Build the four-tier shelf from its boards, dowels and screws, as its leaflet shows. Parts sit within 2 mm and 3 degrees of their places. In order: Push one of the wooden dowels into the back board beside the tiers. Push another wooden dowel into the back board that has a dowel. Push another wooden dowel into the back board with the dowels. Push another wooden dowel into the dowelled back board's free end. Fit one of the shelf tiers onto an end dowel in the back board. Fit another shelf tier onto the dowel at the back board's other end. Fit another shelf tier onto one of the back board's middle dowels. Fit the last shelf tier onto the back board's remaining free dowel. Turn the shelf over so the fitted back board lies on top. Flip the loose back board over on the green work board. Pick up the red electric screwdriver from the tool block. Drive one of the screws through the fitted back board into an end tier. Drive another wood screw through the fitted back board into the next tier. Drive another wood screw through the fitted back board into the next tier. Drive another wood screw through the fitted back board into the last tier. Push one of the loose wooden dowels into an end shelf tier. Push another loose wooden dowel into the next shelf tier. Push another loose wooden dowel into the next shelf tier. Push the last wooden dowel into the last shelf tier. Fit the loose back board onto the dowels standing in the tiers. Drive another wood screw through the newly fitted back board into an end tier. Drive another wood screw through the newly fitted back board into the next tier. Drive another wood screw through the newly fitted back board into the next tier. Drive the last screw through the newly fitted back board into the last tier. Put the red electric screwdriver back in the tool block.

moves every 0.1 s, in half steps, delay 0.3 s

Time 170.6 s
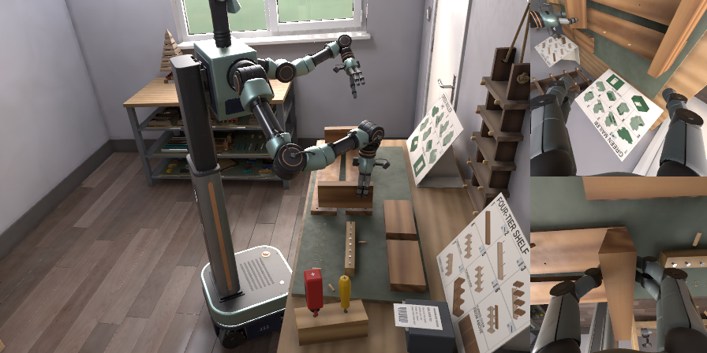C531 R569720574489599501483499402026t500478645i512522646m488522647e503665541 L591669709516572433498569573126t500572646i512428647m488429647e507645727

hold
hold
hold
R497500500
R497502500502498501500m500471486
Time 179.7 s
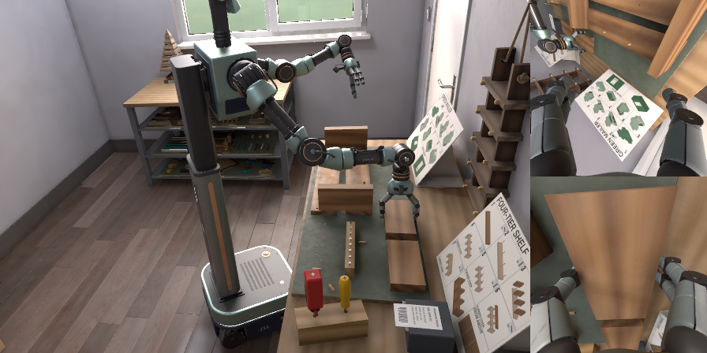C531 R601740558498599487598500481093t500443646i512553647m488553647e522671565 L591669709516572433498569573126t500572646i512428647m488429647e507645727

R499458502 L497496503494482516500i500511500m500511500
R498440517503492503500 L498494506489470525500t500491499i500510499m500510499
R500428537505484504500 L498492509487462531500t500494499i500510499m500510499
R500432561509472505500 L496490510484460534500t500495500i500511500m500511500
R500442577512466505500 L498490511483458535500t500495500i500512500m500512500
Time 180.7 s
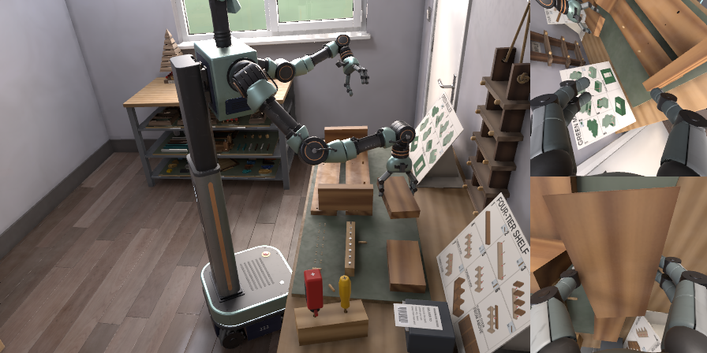C531 R601721575496600496599504509093t500443645i512553647m488553647e525670568 L592667711519567428441567546082t500552645i512453647m488453647e506645729

R492458586518460497500 L499490510480456538500t500498500
R492462586518460494500 L499492510482456540500t500488499i500508499m500508499
R492462586521460491500 L501492508483458538500t500498500i500498500m500498500
R492464586522460490500 L501490508482458540500i500497500m500497500
R492466580521462491500 L501488508481458537500
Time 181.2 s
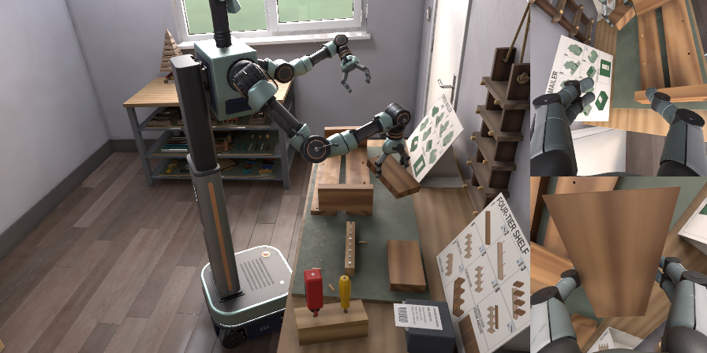C531 R601711597497599510590498544093t500443645i512553647m488553647e527672576 L593665713525563427411545508072t500546646i512458647m488458647e504647731

R492466583522462490500 L501490508480456538500t500502500
R493466584522462490500 L501492508482456540500
R495466583520462489500 L499490510482458540500
R495466583520460489500 L501490508482458540500
R495464583520460489500 L501490508480456538500
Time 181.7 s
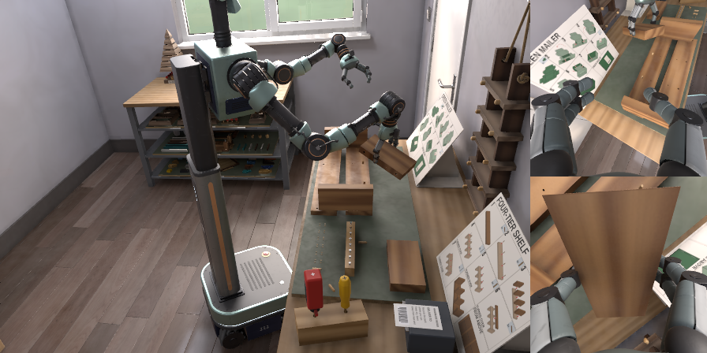C531 R600703620499596528568480570093t500443645i512553647m488553647e528673584 L595663715532561427406510467071t500545646i512456647m488456647e503649732

R493466581520462489500 L501490508480456538500
R493464581520462489500 L501490508480458538500
R492462583520460489500 L501490508480458538500
R492462586519460490500 L499490507480458538500
R490464584518460492500 L499490507481456537500
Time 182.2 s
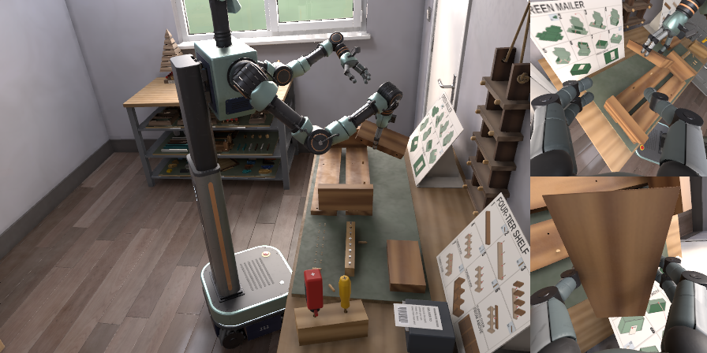C531 R599695642495590544538461584093t500443645i512553647m488553647e531672596 L596661718538561430429471436072t500545646i512456647m488456647e502650732

R492462586518460489500 L502490507481456537500
R492460586518460489500 L502490507480456538500
R494460587518462489500 L500490506480458538500
R493460584519462487500 L500490506480458538500
R494460587520462486500 L500488506480456538500
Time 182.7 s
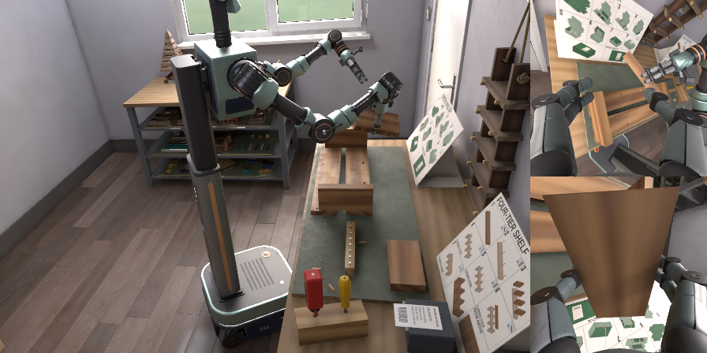C531 R598686664485582555502445583093t500443645i512553647m488553647e536665611 L597659720542563435472441424072t500545646i512456647m488456647e502651732

R492460583519462487500 L500488506481458537500
R491462574518466489500 L500490506482462532500
R492468562515472489500 L499492504485468527500
R493476544513480491500 L497494503489474522500
R494482532509486492500 L497494500493482515500
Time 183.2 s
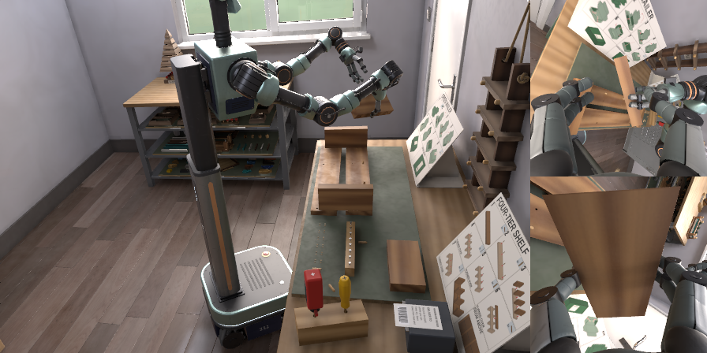C531 R596676687472575560469434568093t500443645i512553647m488553647e541652624 L598657722544567440522427435072t500545646i512456647m488456647e503649732

R494488513 L497496500496490507500
R495492503
L497498497500500500500
hold
hold
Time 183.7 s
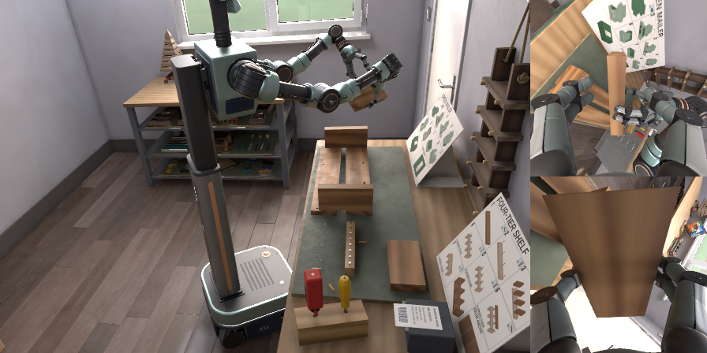C531 R595672696468572562456431558093t500443645i512553647m488553647e542646628 L599657723544569443542427446072t500545646i512456647m488456647e504648732

hold
L496496499
hold
R495496496 L497496497
L497496497
R495496496
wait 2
L505514488499498502500t500496500i500504500m500504500
L515534476495498503500t500495500i500505500m500505500
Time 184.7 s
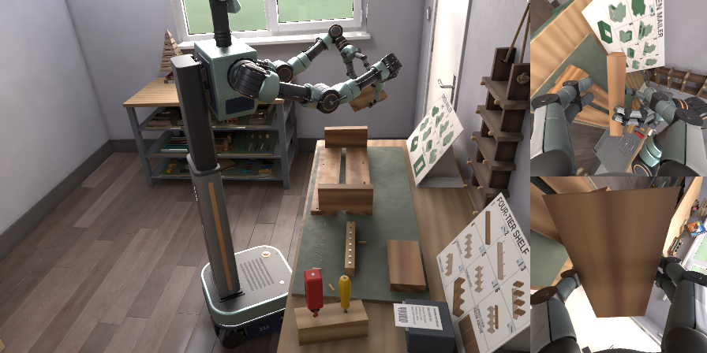C531 R595672696468572562457431558093t500443645i512553647m488553647e542646628 L599657723544569442542427446072t500545646i512456647m488456647e504648732

L522546466495498503500t500495500i500505500m500505500
L524544463t500495500i500505500m500505500
L520536465t500495500i500505500m500505500
L516530469500498500500t500495500i500505500m500505500
L511520478t500495500i500505500m500505500
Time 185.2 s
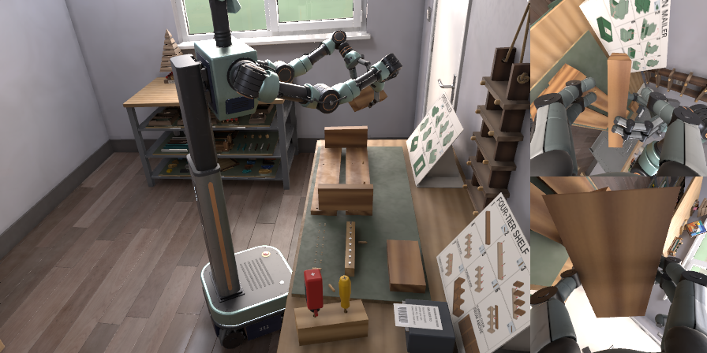C531 R595673696468572562457431558093t500443645i512553647m488553647e542646628 L603665717544568441544427448061t500540646i512461647m488461647e505648728

L507514485t500495500i500505500m500505500
L501506493t500495500i500505500m500505500
Lt500495500i500505500m500505500
Lt500495500i500505500m500505500
Lt500494500i500505500m500505500
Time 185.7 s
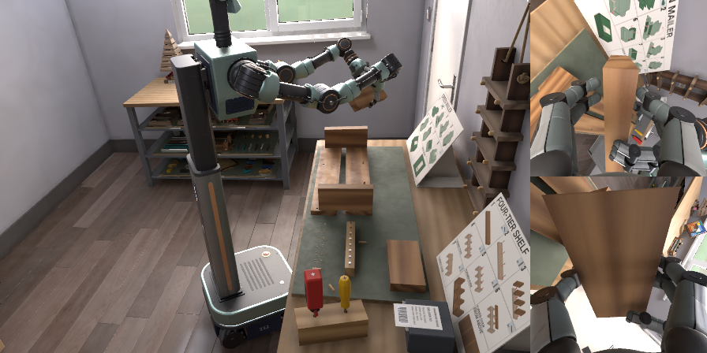C531 R595672696468572562457431558093t500443645i512553647m488553647e542646628 L607671712544568441545427449046t500532646i512469647m488469647e506648725

Lt500494500i500505500m500505500
Lt500494500i500505500m500505500
Lt500494500i500505500m500505500
Lt500499500i500502500m500505500
Lt500487495i500510497m500510497
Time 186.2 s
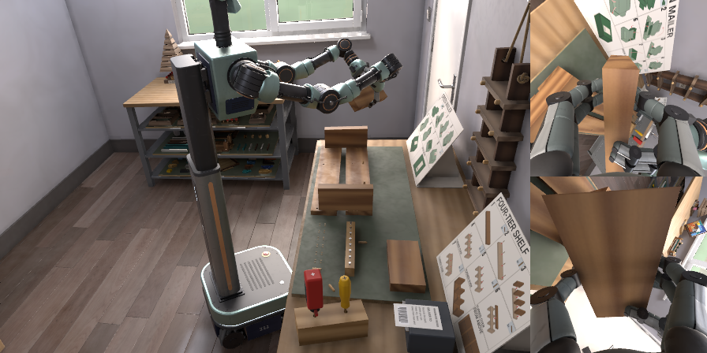C531 R595672696468572562457431558093t500443645i512553647m488553647e542646628 L607671712544568441545427449031t500524646i512476647m488476647e506648725

Lt500474488i500520493m500519493
Lt500464480i500527488m500527488
Lt500466481
Lt500466482i500527489m500527489 B500499499
B498495493
B494485480
B488474465
R497496482503500500500 B483464451
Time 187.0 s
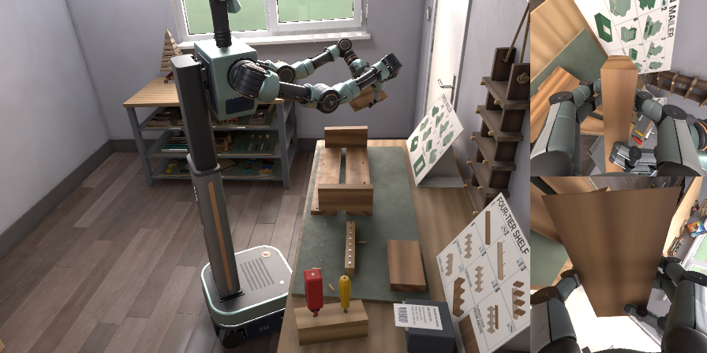C531 R595672695469572562456431558093t500443645i512553647m488553647e542646626 L607671712544568441545427449026t500521645i512478646m488478646e506648724

B480456440
R495494485 B477451431
B474446425
B473446424
B474447425
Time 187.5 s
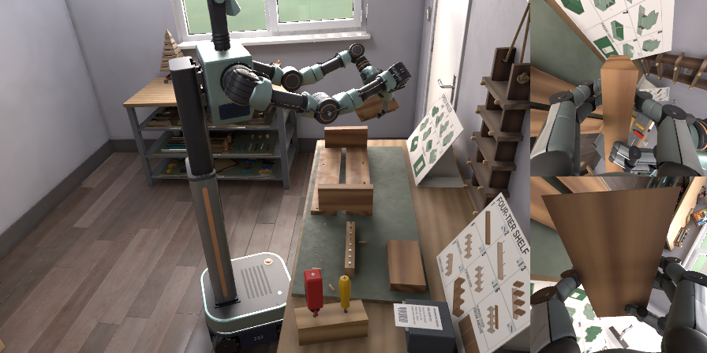C531 R599673652479572566466431564093t500443645i512553647m488553647e534647587 L614671666534568435536427442026t500521645i512478646m488478646e517648689

B475449427
B478454435
B482461445
B486470458
B491481473
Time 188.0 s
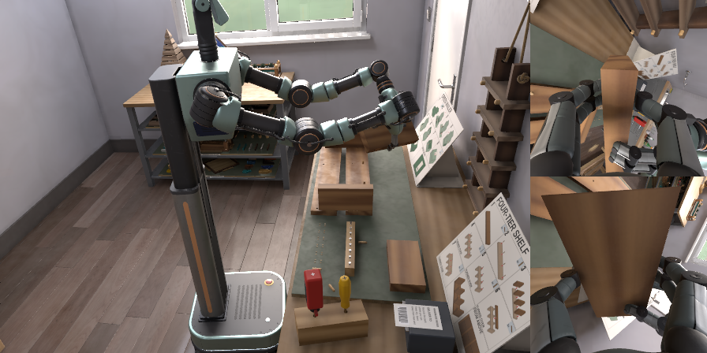C531 R590672579497572570484431570093t500443645i512553647m488553647e511647536 L607671589516568429520427434026t500521645i512478646m488478646e520648639

B496492487
L501498514
hold
hold
hold
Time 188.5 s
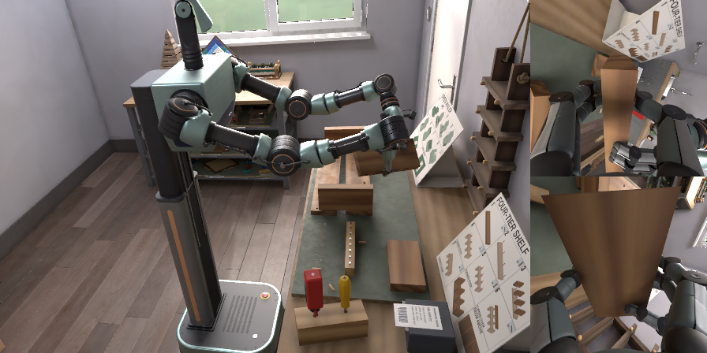C531 R580672550505572570492431572093t500443645i512553647m488553647e500646520 L598671558508568428512427432026t500521645i512478646m488478646e519648622

hold
hold
hold
hold
hold
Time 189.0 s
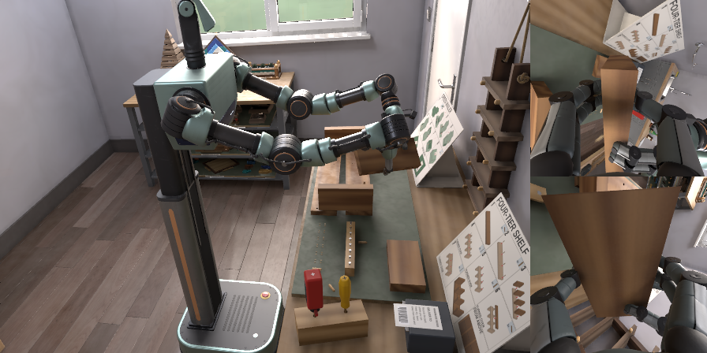C531 R581672551505572569492431572093t500443645i512553647m488553647e500647520 L599671559508568427512427433026t500521645i512478646m488478646e519648622

hold
Rt500525500i500481500m500482500 L494498500
Rt500502500i500498500m500498500
Rt500499500i500501500m500501500 L495500503
R496496499t500498500i500503500m500503500
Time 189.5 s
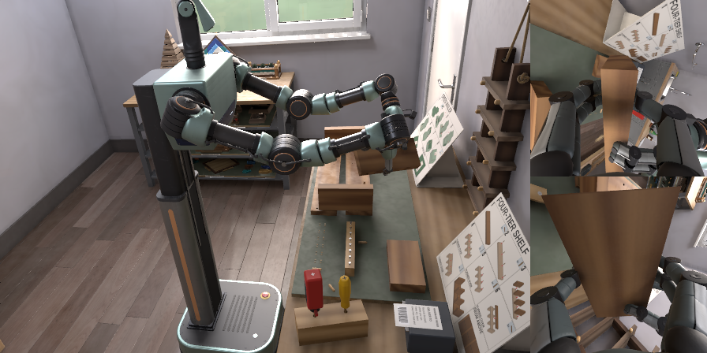C531 R581673551505572569492431572093t500443645i512553647m488553647e500646520 L599671559508568427512427433026t500521645i512478646m488478646e519648622

R496496499t500498500i500504500m500504500 L496500505
Rt500495500i500507500m500507500 L498500506m500528488
R496496499t500487500i500514500m500514500 L497512516
R494494498t500487499i500513500m500513500 L495526533502500501500
R495492496t500494500 L490536560507504501500
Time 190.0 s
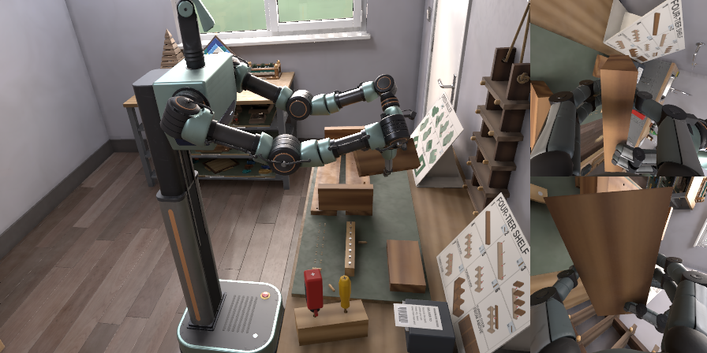C531 R581672551505572570492431572102t500438645i512557647m488557647e500647520 L599672560508568427512427433026t500521645i512478646m488478647e519649623

R494490495t500500501 L488538585513506500500
R495490493t500502501 L479540601520508501500
R495490493 L472536608524510500500
R495490493t500501500 L468534613528512501500
R494492495 L470532611528512501500
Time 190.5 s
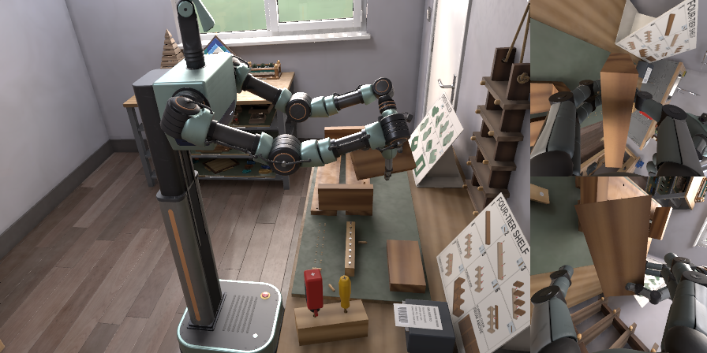C531 R580671550505572570492431572126t500426645i512571647m488571647e500646519 L598681573506573432510432428026t500521645i512478646m488478647e517655630

L471530610527512502500
L472530608527512502500
L470532611529512504500
L470530609529512504500
L470530609528510501500
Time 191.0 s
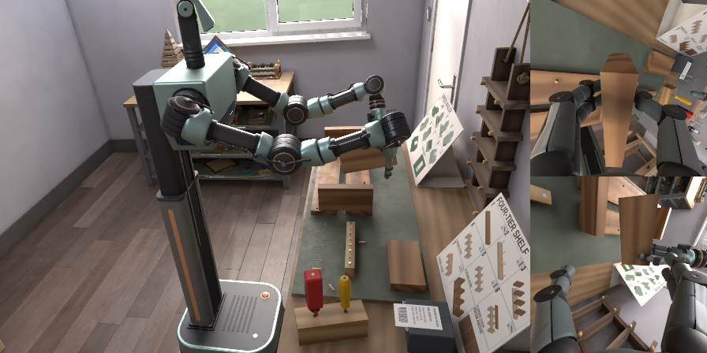C531 R580670549505572570492431572126t500428646i512571647m488571647e500646519 L591691602500587451502451413026t500521645i512478646m488478647e514661642

L470530609528510501500
L470528609528512501500
L470530611530512502500
L470530609529510504500
L469530606529510504500
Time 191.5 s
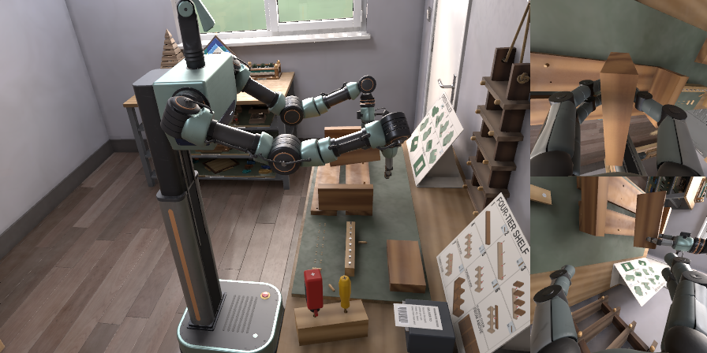C531 R580670549505572570492431572126t500428645i512571647m488571647e500646519 L584700632497597475493474404026t500521645i512478646m488478647e509666654

L472532587523510504500
L479534564519508506500
L487536534512504508500
L494534510505500507500
L497522497500500506500
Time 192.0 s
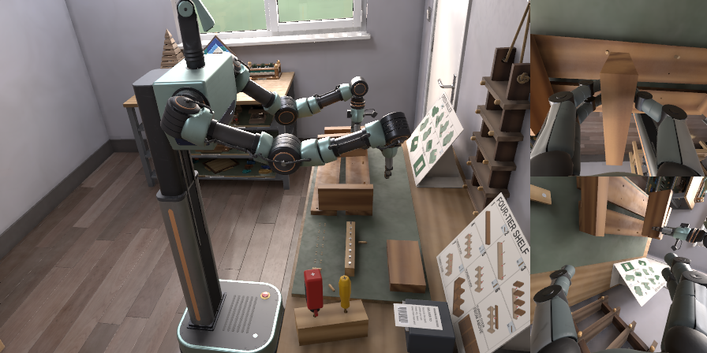C531 R580670549505572569492431572126t500428645i512571647m488571647e500646519 L578709658494600498484497401026t500521645i512478646m488478647e503669663

hold
hold
hold
hold
hold
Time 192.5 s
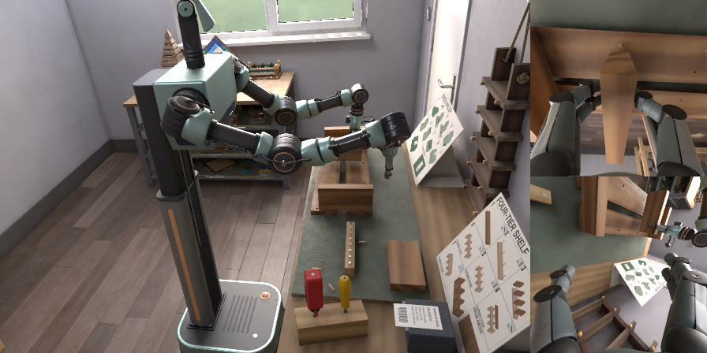C531 R581670549505572569492431572126t500428645i512571647m488571647e500646519 L577716661489599501483500402026t500521645i512478646m488478647e504669662

R495498496 L500494497t500467483m500529487
hold
hold
R496498499 L497494497
hold
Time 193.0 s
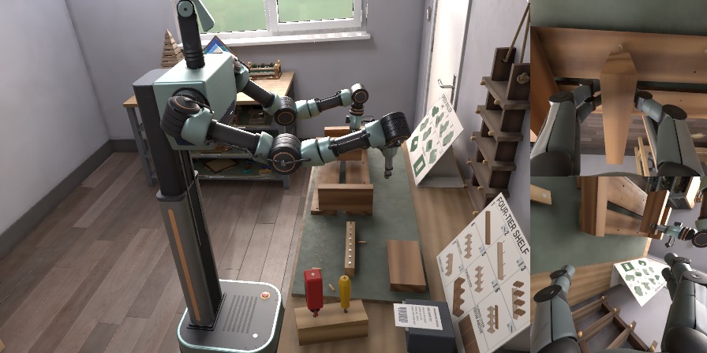C531 R580670549505572569492431572126t500428645i512571647m488571647e500646518 L577716661490599501483500401026t500521645i512478646m488478647e504669662

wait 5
L503496497502500501500
L511496494503500500500
L518498492
L521500491503500500500
L519500493503500500500
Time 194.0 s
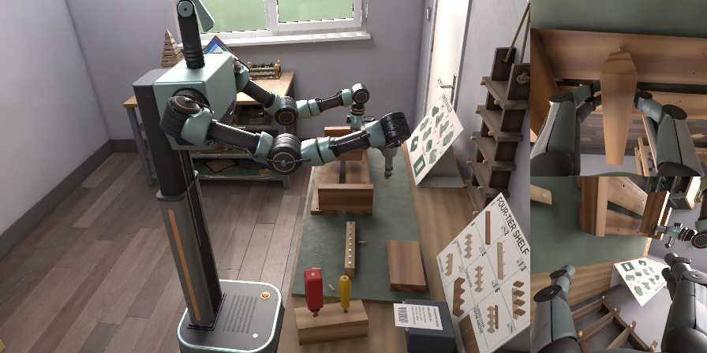C531 R580670549505572569492431572126t500428645i512571647m488571647e500646518 L579716661490599502483500401026t500521645i512478646m488478647e505668661

L514500493
L508500497
L504498498
L501498498
L497500497
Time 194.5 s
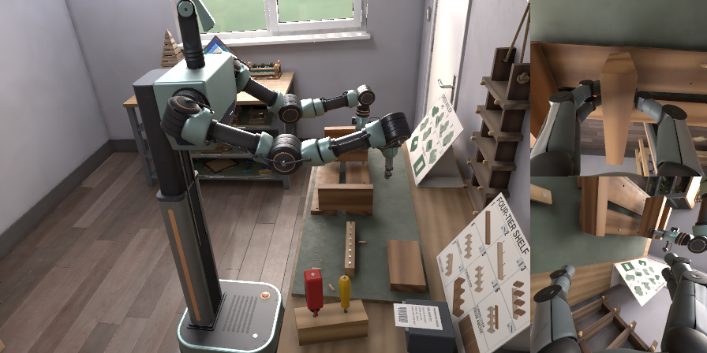C531 R580670549505572569492431572126t500428645i512571647m488571647e500646518 L584717659490599504483502401026t500521645i512478646m488478647e509665657

L497502497
L496502499
L496502499
L496502499
L496502499
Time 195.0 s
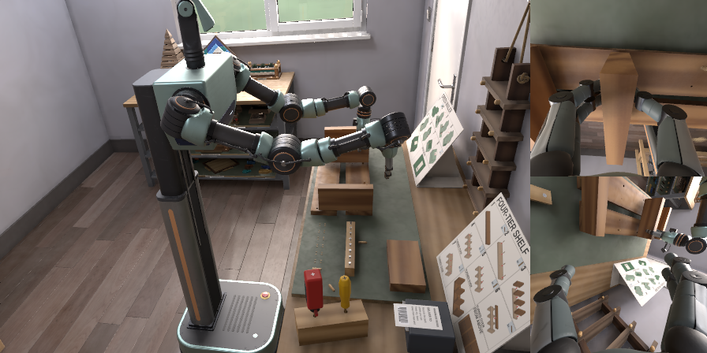C531 R580670549505572569492431572126t500428645i512571647m488571647e500646518 L584719659491599504483502401026t500521645i512478646m488478647e510665657

L496502499
hold
hold
hold
hold
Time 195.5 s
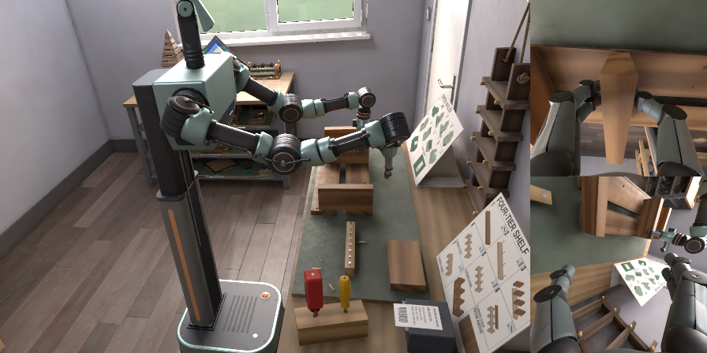C531 R580670549505572569492431572126t500428645i512571647m488571647e500646518 L584720659491600504483502401026t500521645i512478646m488478647e510665657

L496502499
L496506499502502501500
L496512499t500467484m500529486
L497516500
L497518500
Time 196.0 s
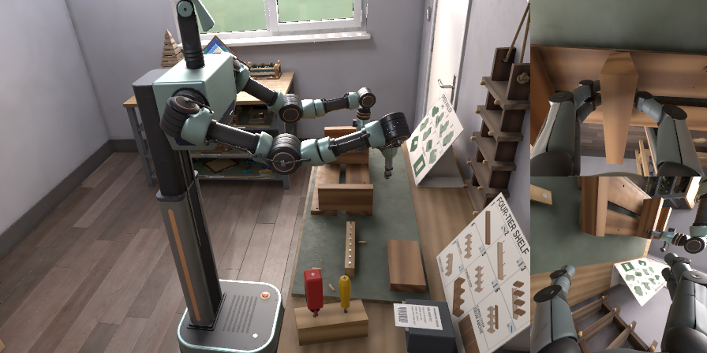C531 R580670549505572569492431572126t500428645i512571647m488571647e500645518 L584720659491600504482502402026t500521645i512478646m488478647e509665657

L496522499
L496526499
L496530499
L496532499t500466482m500527489
L496536499
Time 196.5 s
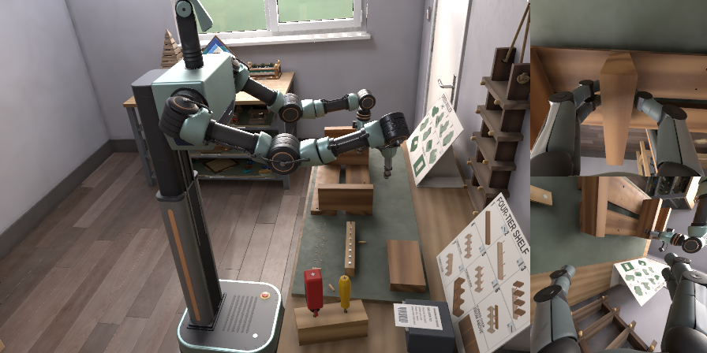C531 R580670548505572570492431572126t500428645i512571647m488571647e500645518 L584722659491600504482503402026t500521645i512478646m488478646e510665656

L497538500
L496538502
L496536502
L496528502
L496520502
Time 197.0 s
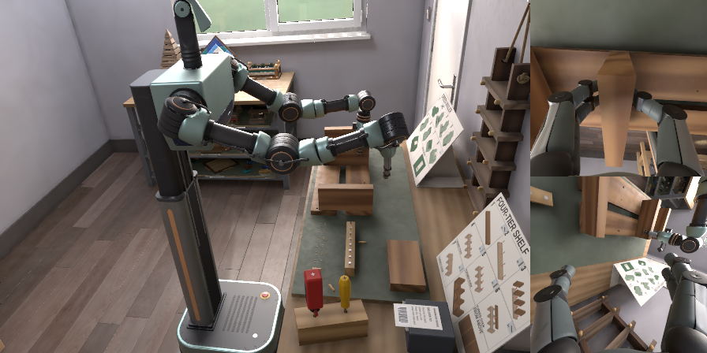C531 R579669548505572570492431572126t500428645i512571647m488571647e500645518 L584723659492600505482503402026t500520644i512476646m488477646e511664655

L496518502497500503500
hold
hold
hold
L496516502t500483493i500515496m500515496
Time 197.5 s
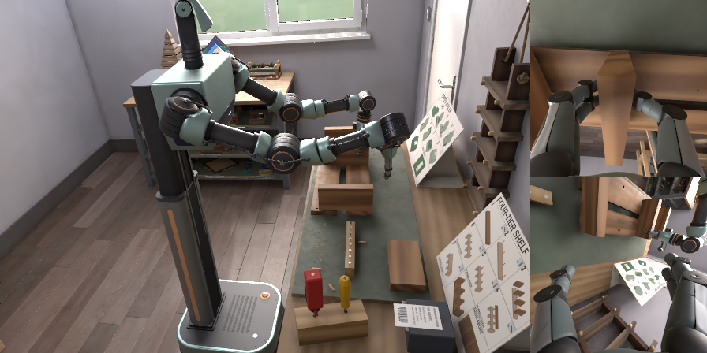C531 R580670548505572570492431572126t500428645i512571647m488571647e500645518 L584723659491599504482503402026t500520644i512476646m488477646e510664656

Lt500501500i500501500m500501500
L496514502t500501500i500499500m500499500
Lt500502500i500498500m500498500
L497500500t500502500i500497500m500497500
L494488500t500509500i500492500m500492500
L493468499501500498500t500514501i500491500m500491500
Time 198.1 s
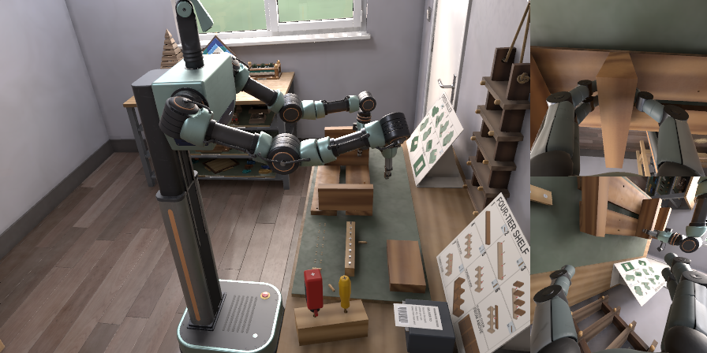C531 R580670548505572569492431572126t500428645i512571647m488571647e500645518 L584725659490599504482502402030t500522644i512475646m488475647e510665656

L497448497t500511501
L498420499500498494500t500505501i500497500
L498398499498498487500
L496404499497500476500
L493426499495500469500
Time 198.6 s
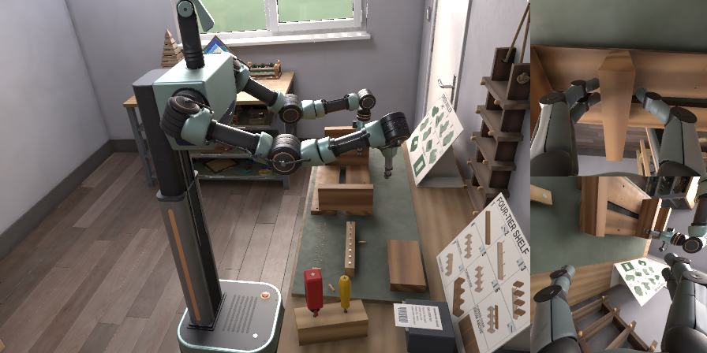C531 R580670549505572569492431572126t500428645i512571647m488571647e500646518 L584718659491599504482503402052t500535645i512466646m488466647e509665657

L492448501494500471500t500501500
L494466500496500478500
L498484499496500489500
L498494496498500496500
L498498499
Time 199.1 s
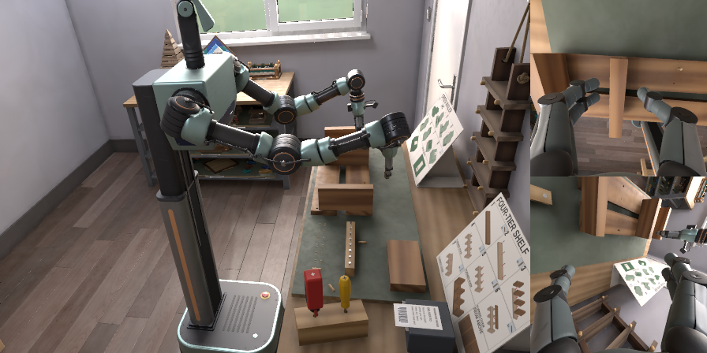C531 R580670549505572570492431572126t500428645i512571647m488571647e500645518 L584698659513599501483503401053t500536645i512466646m488465647e502670666

hold
hold
hold
hold
L497500500
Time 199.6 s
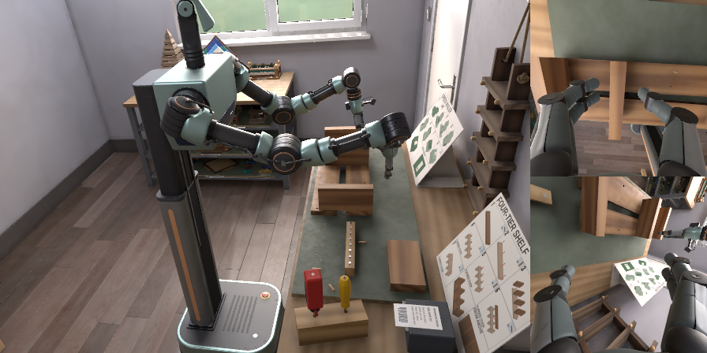C531 R580670549505572569492431572126t500428645i512571647m488571647e500645518 L584697659516599500483502401054t500536645i512466646m488465647e501670667

hold
L497500500
hold
hold
B500499503
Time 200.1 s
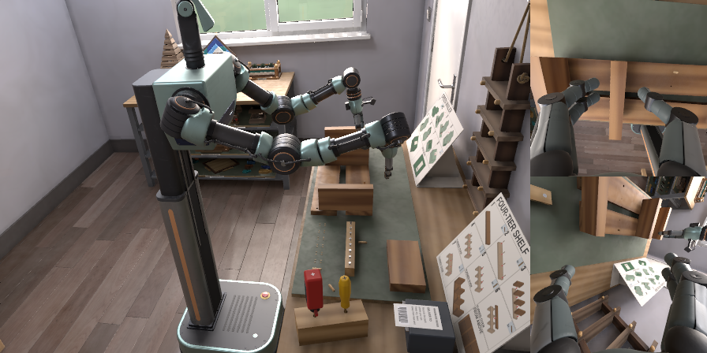C531 R580670549505572569492431572126t500428645i512571647m488571647e500645518 L584697659516599500483502401054t500536645i512466646m488465647e501670667

B501498513
B502496528
B503493544
B504491556
B506490566
B506489571
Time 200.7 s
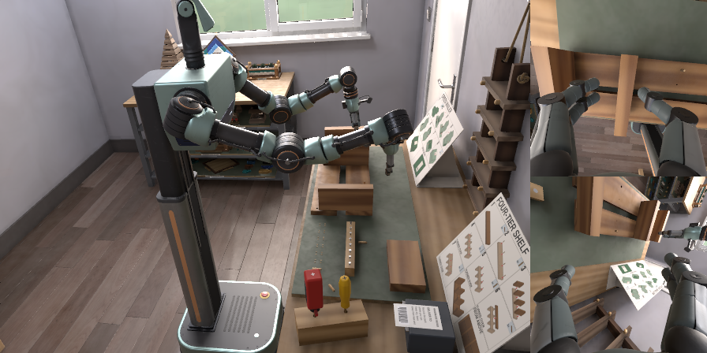C531 R583670558500572570487431571126t500428645i512571647m488571647e505645522 L579697669516599501490502400054t500536645i512466646m488465647e496670671

B506488576
B506488575
B506489572
B506490567
B504492557
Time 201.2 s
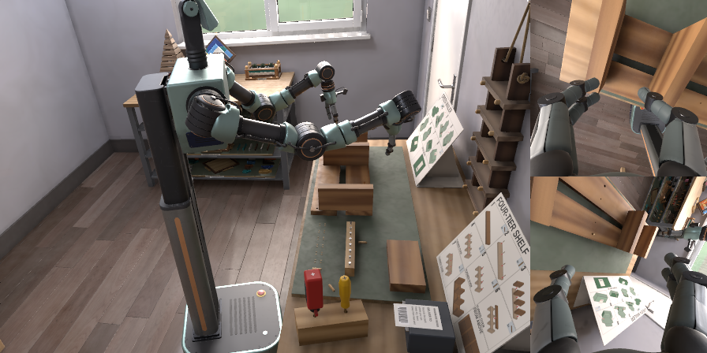C531 R588670594482572567469431566126t500428645i512571647m488571647e521645540 L556698700515599505516502401054t500536645i512466646m488465647e475670681

B503493544
B502496529
B501498515
hold
hold
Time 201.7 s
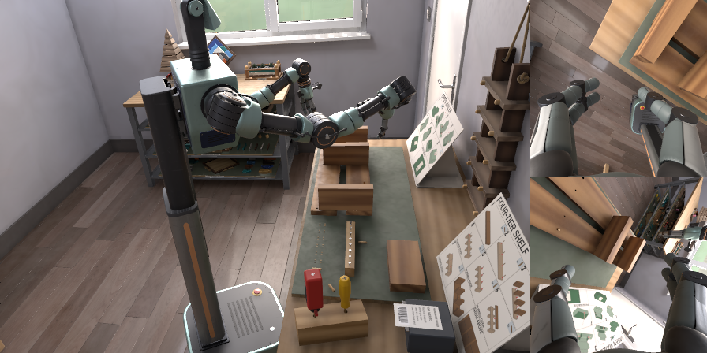C531 R585670621470572563458431559126t500428645i512571647m488571647e530645555 L534698719514599507534502406054t500536645i512466646m488465647e458670685

hold
hold
R503512479495510506500
R507528456487520512500
R512544431479530519500
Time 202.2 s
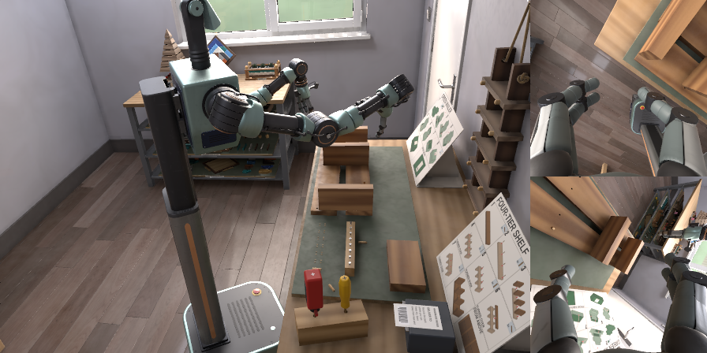C531 R585670622469572563457431558126t500428645i512571647m488571647e530645556 L533698720514599508535502406054t500536645i512466646m488465647e457670685

R514552417475538523500
R514558404471546525500
R514560398469548524500
R512558397469550524500
R510556397470550522500
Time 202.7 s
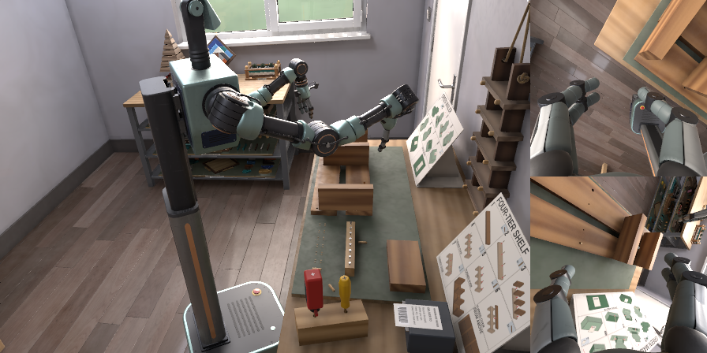C531 R588682605474578557488439579126t500428645i512571647m488571647e529653547 L533698720514599508535502406054t500536645i512466646m488465647e457670685

R508556393469552521500
R506554392469554518500
R505550393468554515500
R502548391468554515500
R499542394470554514500
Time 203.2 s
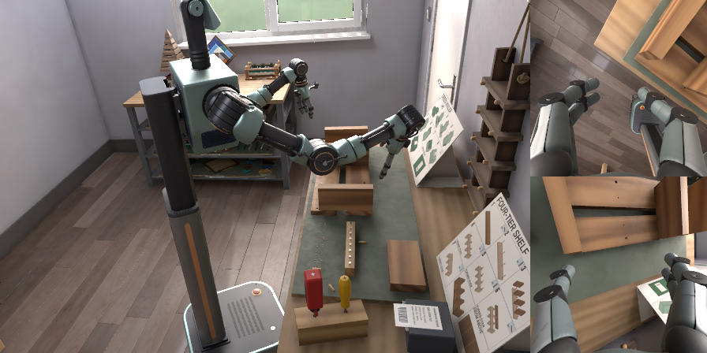C531 R591697578481588544537465586126t500428645i512571647m488571647e526662534 L533697720514599508535502406054t500536645i512466646m488465647e457670685

R499542391470556511500
R498538392471554506500
R498534390471554506500
R495530390470556504500
R495530387469558502500
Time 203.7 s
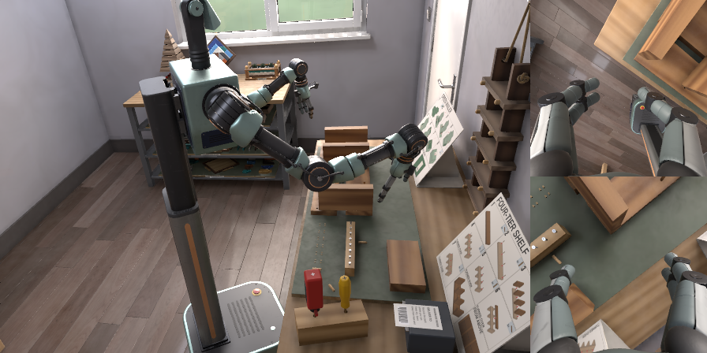C531 R592709549489596526578492562126t500428645i512571647m488571647e521668520 L533697720514599508535502406054t500536645i512466646m488465647e457670685

R492528390470556501500
R491526389472556499500
R488524386470556495500
R486524390471554494500
R486530406474546493500
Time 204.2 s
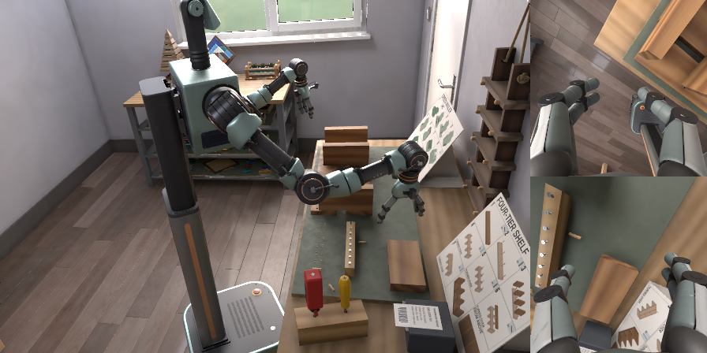C531 R591717520495600504599505517126t500428645i512571647m488571647e516670506 L533697720514599508535502406054t500536645i512466646m488465647e457670685

R489536430481534494500
R493540462490518496500
R496538486
R497524500
hold
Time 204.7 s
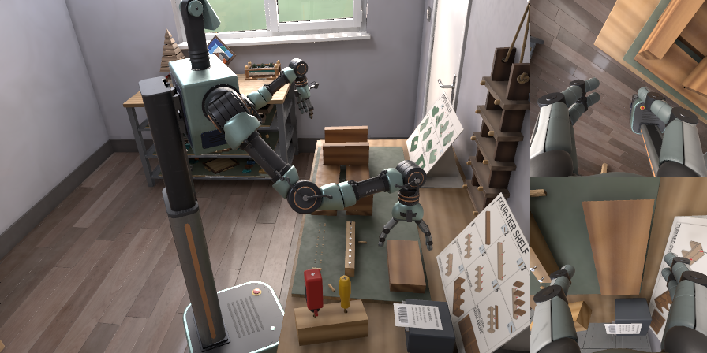C531 R589726498498599487598500481126t500428645i512571647m488571647e511671498 L533697719514599508535502406054t500536645i512466646m488465647e457670685

R497498500500500500500
hold
hold
R499498502
hold
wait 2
